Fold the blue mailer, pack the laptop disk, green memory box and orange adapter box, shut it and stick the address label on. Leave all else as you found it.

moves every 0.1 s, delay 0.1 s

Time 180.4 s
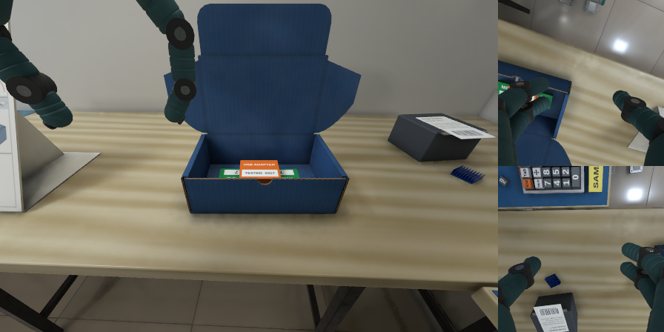C535 R588512289500600500400500500088t500447646i512552647m488552647e635445233 L474512291500600500403500475069t500544645i512458646m488458646e401443278 E500534

hold
R496498508502494502500t500506500i500498500m500497500 L497498508502507499500t500496500i500503500m500503500
R491496517504487503500t500514500i500489500m500489500 L493497516504514497500t500488500i500512500m500512500
R488496521505484503500m500489500 L492497519505517496500t500488500i500512500m500512500
R488496521505484504500t500508500i500489500m500489500 L492496519505518497500t500488500i500512500m500512500
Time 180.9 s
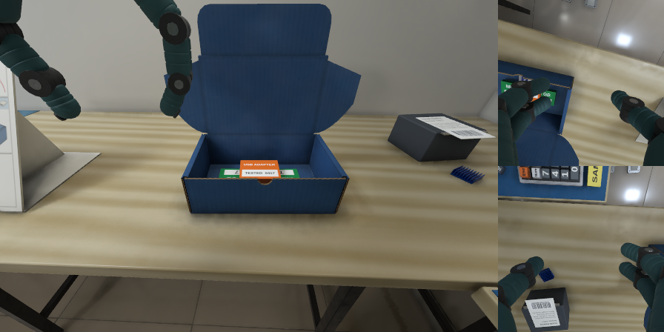C535 R585511294497600503401497487073t500456646i512546647m488546647e634446236 L472511295503600504401504489056t500537645i512464647m488464647e397444275 E500534

R488495521505483504500i500489500m500488500 L493496519505518497500t500489500i500512500m500512500
R489496521505483504500t500502500i500488500m500488500 L493496519505517497500t500492499i500506499m500506499
R488496522505484504500t500510500i500488500m500488500 L492496519505518497500t500499500i500502500m500502500
R489496522505484504500t500512500i500488500m500488500 L492496520505518497500t500496499i500504499m500504499
R489496521505483504500t500512500i500494500m500494500 L492496520505517496500t500485496i500513497m500513497
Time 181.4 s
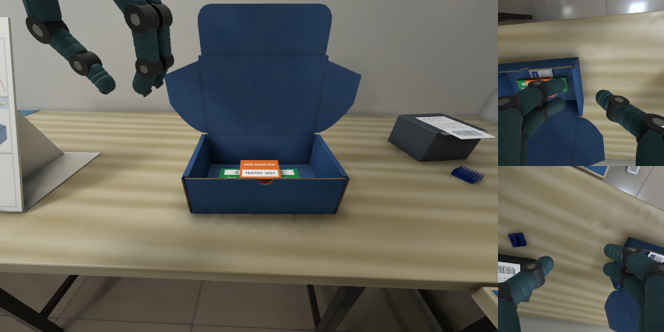C535 R579509305488599509409492460051t500463646i512531647m488531647e633449242 L468509305510599510402508520033t500525645i512475646m488475646e392446272 E500534

R489496521505484504500t500505500i500495500m500495500 L492496519505517496500t500498500i500502500m500502500
R489495522505484504500t500505500 L492497519505518497500t500490497i500508498m500508498e493501494
R488495521505484504500t500505499i500495499m500495499 L493496520505518497500t500507503i500495502m500495502
R488496522505483504500t500503500i500499500m500499500 L493495520505518497500
R489497522505484504500 L492497519505517497500
